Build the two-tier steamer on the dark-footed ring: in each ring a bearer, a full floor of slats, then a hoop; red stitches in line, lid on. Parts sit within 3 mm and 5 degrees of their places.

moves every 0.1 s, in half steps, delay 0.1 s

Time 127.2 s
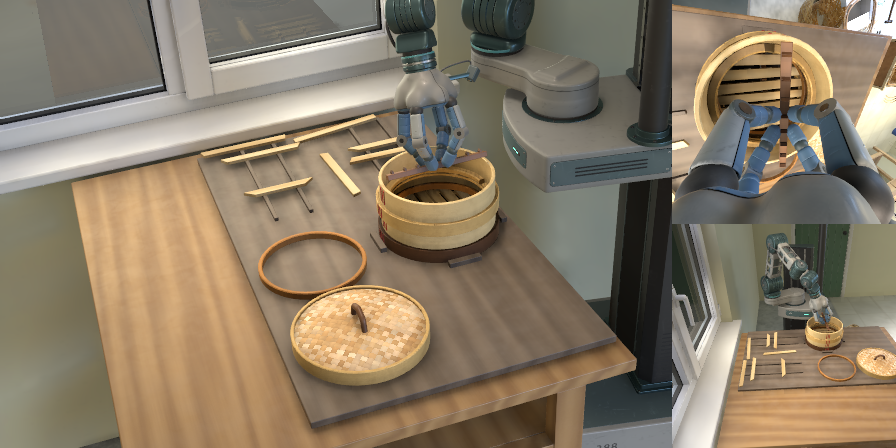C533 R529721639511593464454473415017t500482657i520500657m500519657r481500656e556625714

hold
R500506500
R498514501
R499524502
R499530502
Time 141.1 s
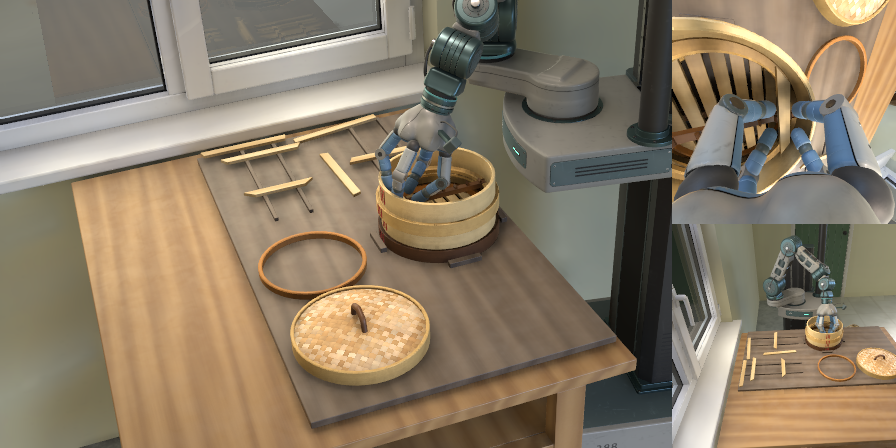C533 R514731634461591488417471548037t500472657i528500657m500528657r472500657e558629695

R505478503
R503458505502496499500
R497440513502490499500
R475440530505476497500
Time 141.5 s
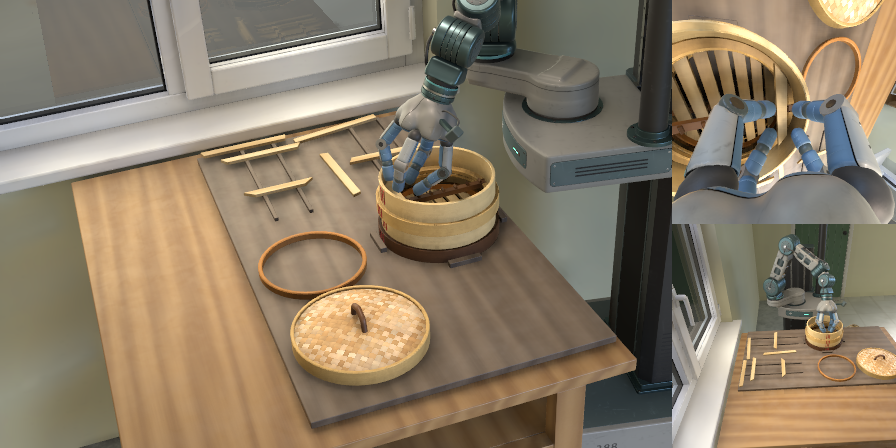C533 R515725635462592488416471546037t500472657i528500657m500528657r472500657e559627698

R450452546511460495500
R420472563516444491500
R399488573520432489500
R389500579520424489500
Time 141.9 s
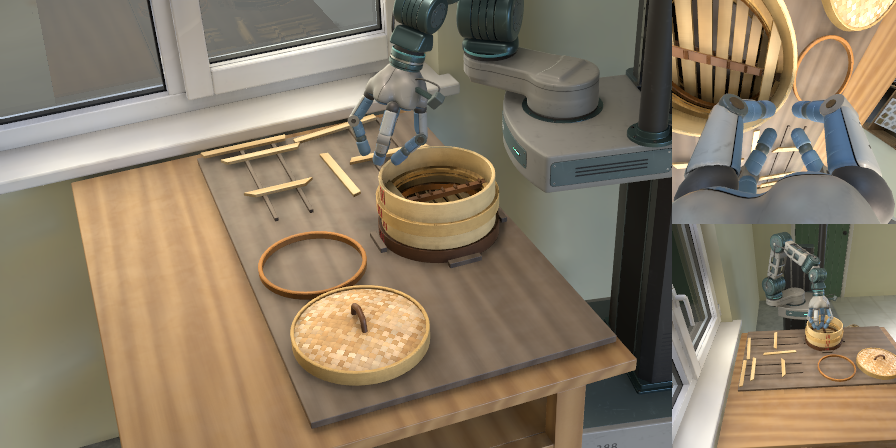C533 R503716646471594485405473514037t500472657i528500657m500528657r472500657e558624709

R385508582520422489500
R385524582520422490500
R385542581520424490500e406546490
R387562580520424490500
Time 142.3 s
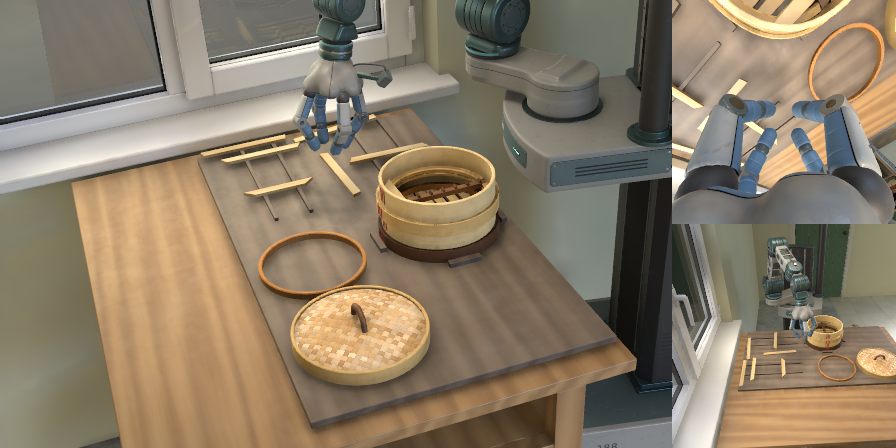C533 R479720663487598487412483457037t500472657i528500657m500528657r472500657e545627710

R393576578520426490500
R406576565517434493500
R425566551513448494500
R455542533510468497500
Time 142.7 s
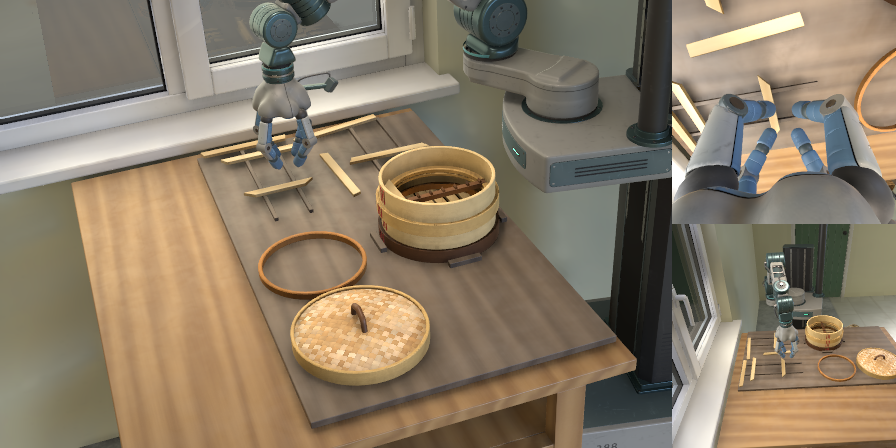C533 R458735679499600496443496418037t500472657i528500657m500528657r472500657e523641707

R477524514506484500500
hold
hold
R499500498501500502500
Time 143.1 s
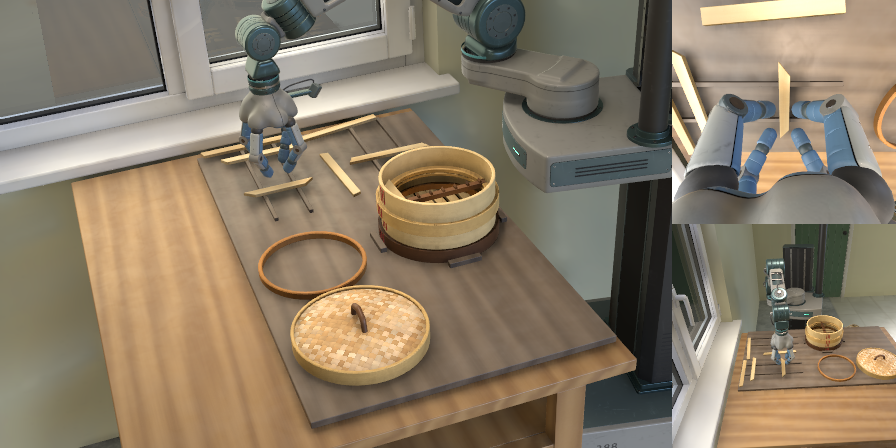C533 R454739682501600500453500412037t500472657i528500657m500528657r472500657e516647706

R500500500
hold
hold
hold
R500504500
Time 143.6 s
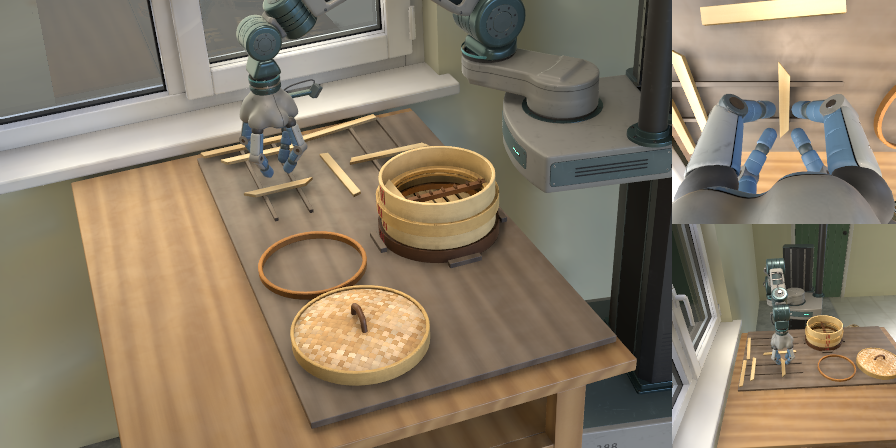C533 R454739682500600500453500412037t500472657i528500657m500528657r472500657e516646706

R502510499
R502524499
R502536499
R502544501
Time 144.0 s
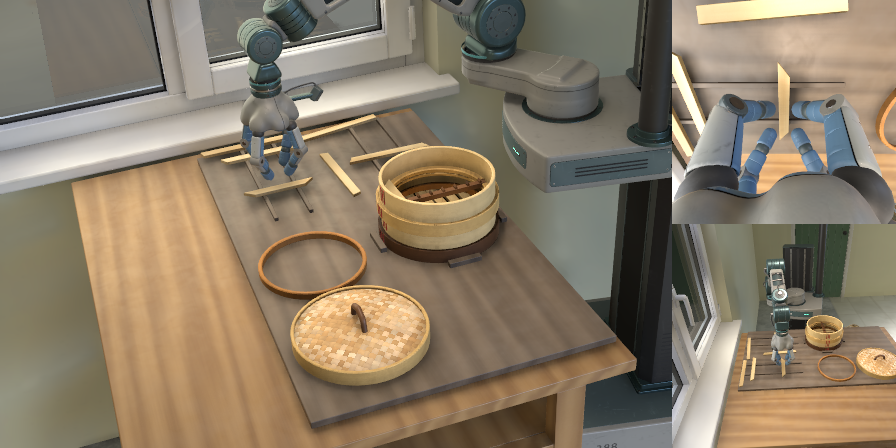C533 R454742682500600500453500412037t500472657i528500657m500528657r472500657e515647705

R501540502
R500530500
R500516500
R500506500
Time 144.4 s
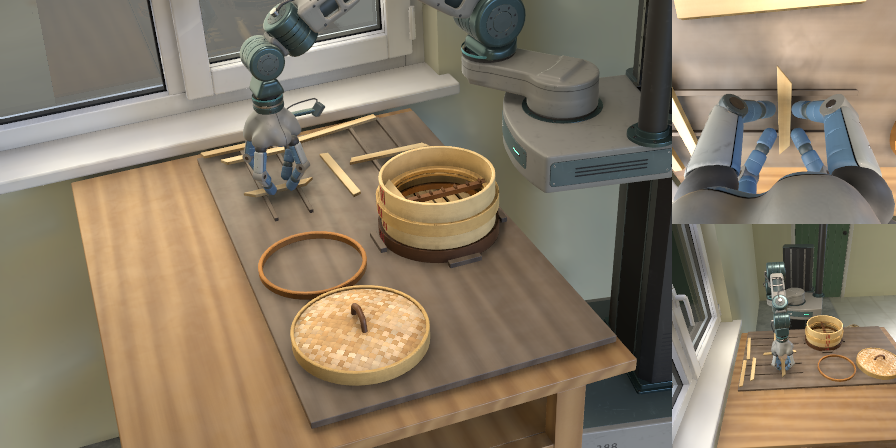C533 R454750682500600500453500412037t500472657i528500657m500528657r472500657e513650705

hold
R500500500
hold
Rt500505500i496500500m500496500r505500500
hold
Rt500505500i496500500m500496500
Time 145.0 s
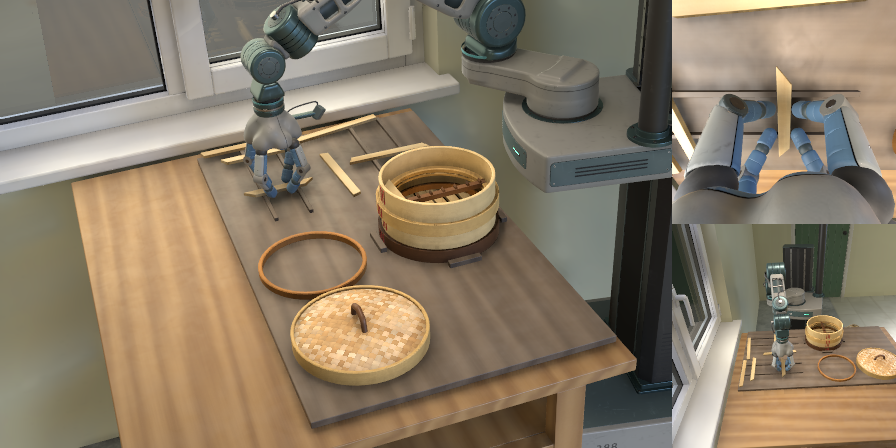C533 R454751682500600500453500412036t500473657i527500657m500527657r473500657e513651705

Rt500505500i495500500m500496500r505500500
Rt500501500i498500500m500495500r505500500
Rt500501499i498500499m500498499r502500499
Rt500504498i494500497m500494497r505500497
Rt500506497i492500496m500493496r507500496
Rt500505498i493500497
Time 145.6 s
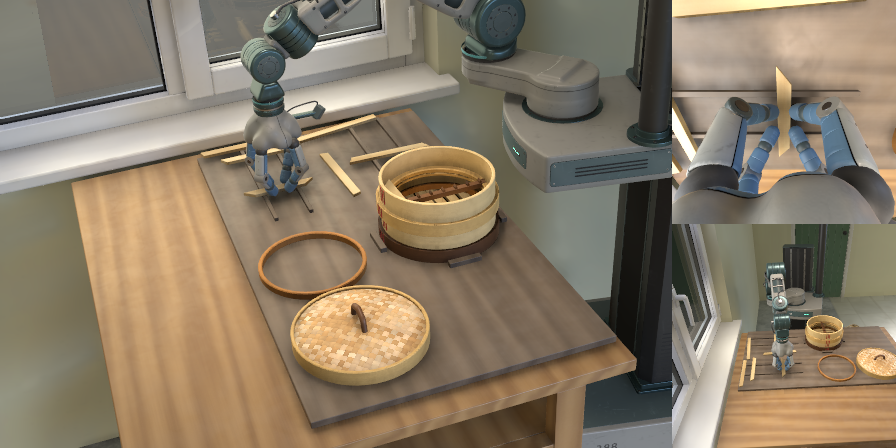C533 R454751682500600500453500412025t500478657i522500657m500522657r479500657e513651705

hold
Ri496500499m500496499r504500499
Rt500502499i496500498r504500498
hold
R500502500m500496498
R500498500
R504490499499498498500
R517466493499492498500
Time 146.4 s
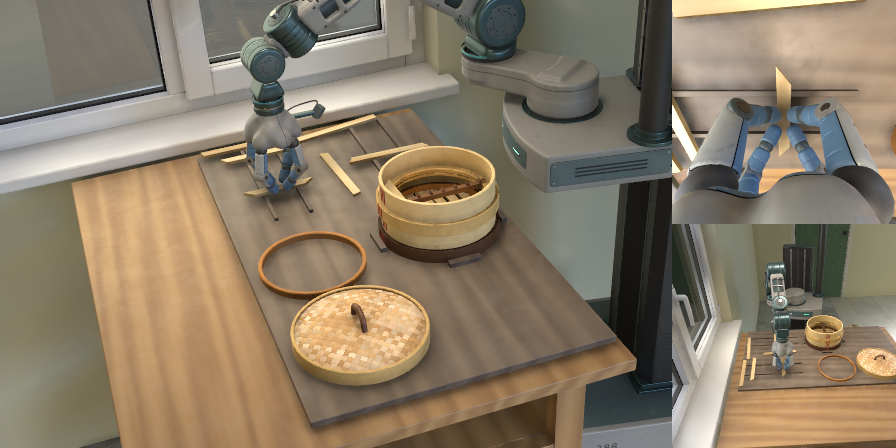C533 R454750682500600500453500412018t500482655i519500655m500519655r482500655e513650705

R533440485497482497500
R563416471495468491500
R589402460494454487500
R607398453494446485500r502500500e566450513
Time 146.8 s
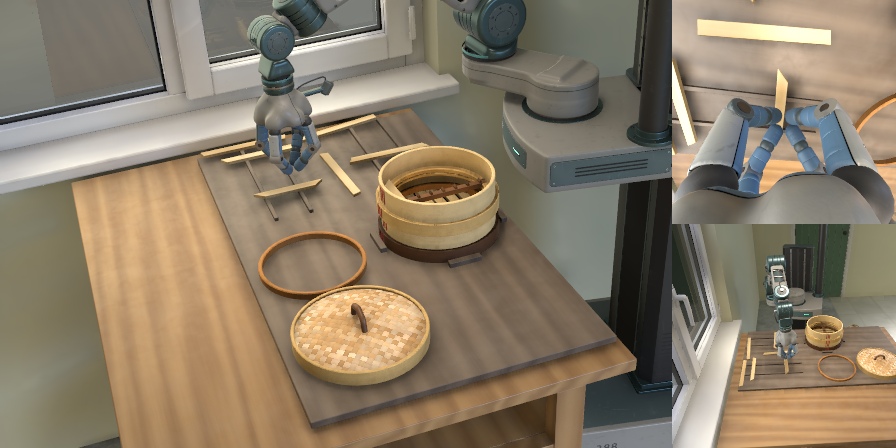C533 R464736678504600498469499405014t500483655i516500654m500516654r485500654e519643706

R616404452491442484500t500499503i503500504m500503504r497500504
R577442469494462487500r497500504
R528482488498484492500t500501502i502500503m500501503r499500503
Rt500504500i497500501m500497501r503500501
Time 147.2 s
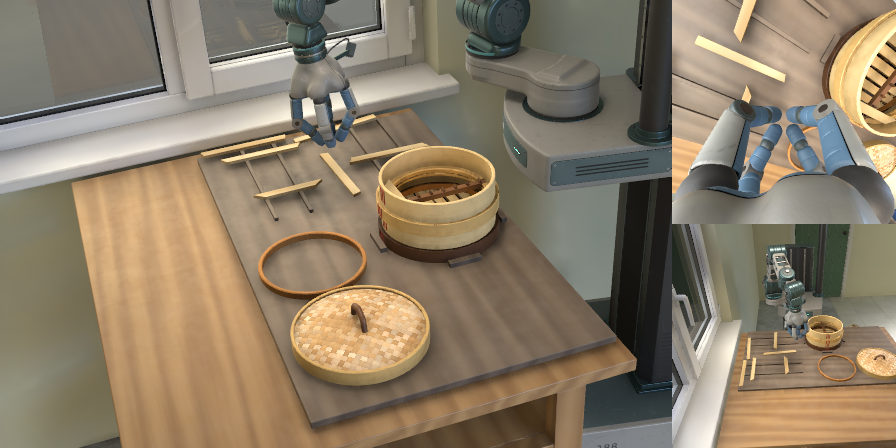C533 R483720670513599497500497400017t500482657i518500657m500518657r483500657e532634708

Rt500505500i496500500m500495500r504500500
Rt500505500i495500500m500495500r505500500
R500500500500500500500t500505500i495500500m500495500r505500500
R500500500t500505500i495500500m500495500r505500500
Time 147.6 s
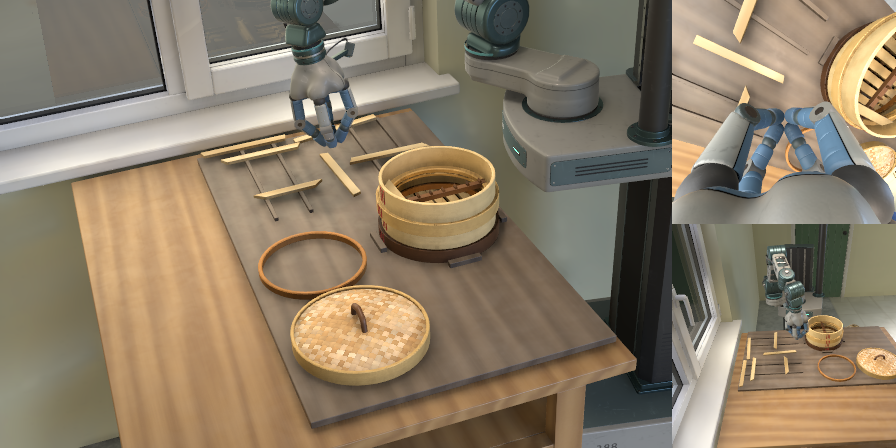C533 R482721670514599497501497400007t500488658i514500657m500513658r487500658e531634708

Rt500501500i501500500m500499500r501500500
R494500502501504502500t500487500i514500499m500514499r486500499
R483500507501510502500t500483499i515500499m500516499r484500499
R461504517503524505500
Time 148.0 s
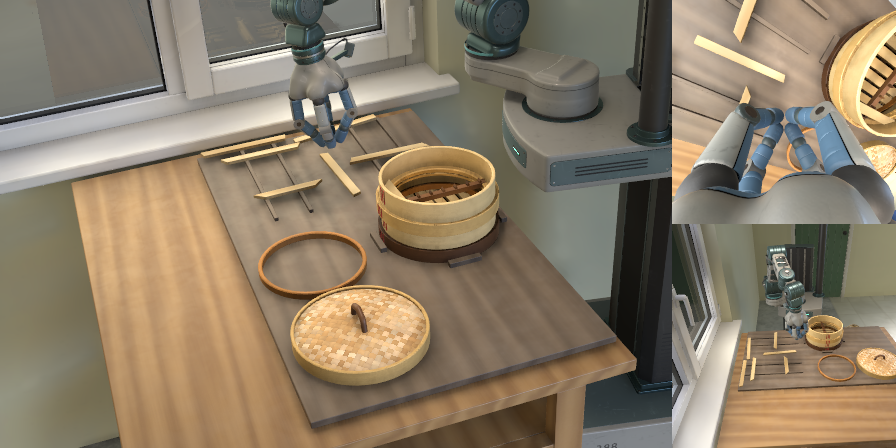C533 R482721670513599497499497400017t500482658i519500657m500518658r482500658e531634708

R433514526507540511500
R418534532508550514500
R412554536506554515500
R431566529506542513500
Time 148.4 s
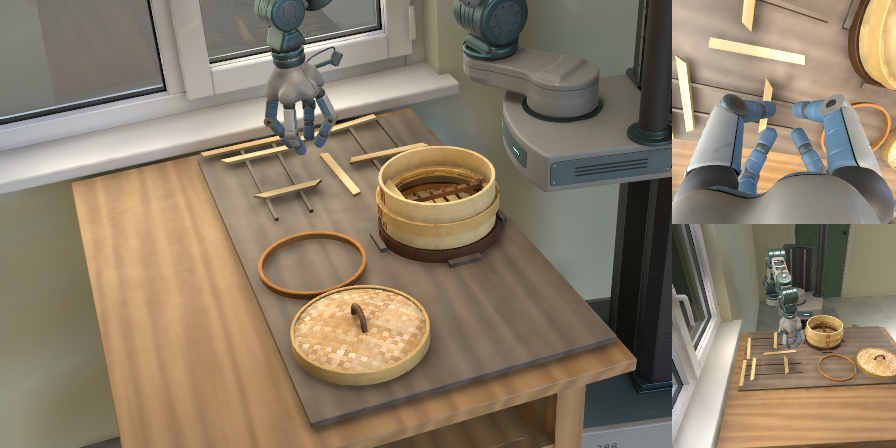C533 R467726676506600498470500405037t500472657i528500657m500528657r472500658e526637707

R455570518505526509500
R479554508503514505500
R493532504
R500514500
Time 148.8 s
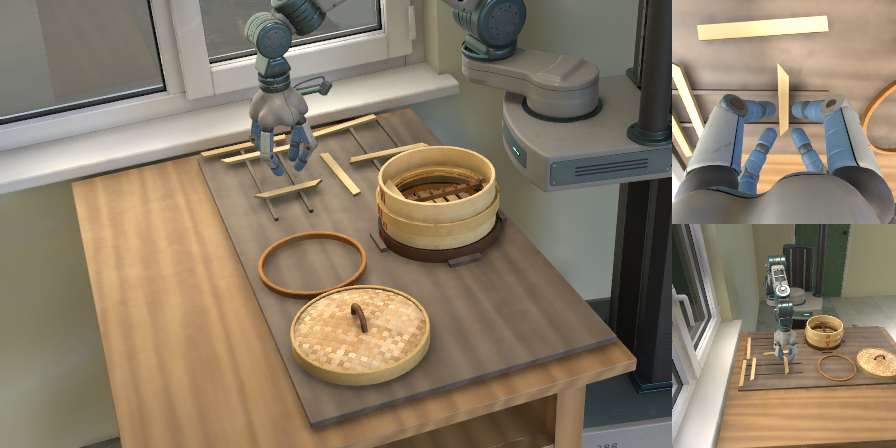C533 R459738679501600500453501411037t500472657i528500657m500528657r472500658e519643705

R502506499
hold
hold
hold
R500504500
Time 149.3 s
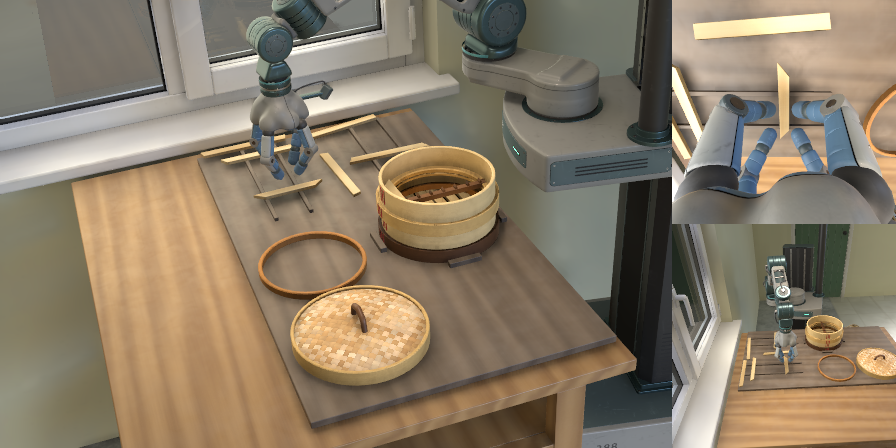C533 R459739679500600500454500411037t500472657i528500657m500528657r472500658e519644705

R500510500498498501500
R502524501
R502536501500498500500
R502542499
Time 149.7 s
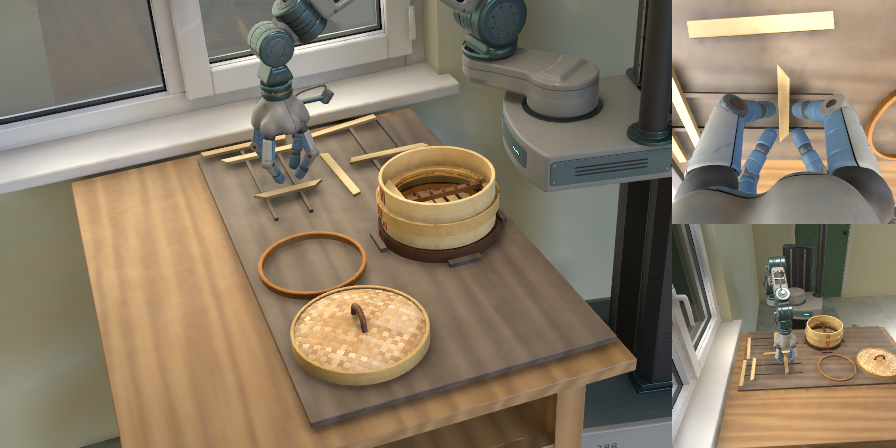C533 R459743679500600500454500411037t500472657i528500657m500528657r472500658e518645705

R500540500
R500530500
R500516500
R500506500
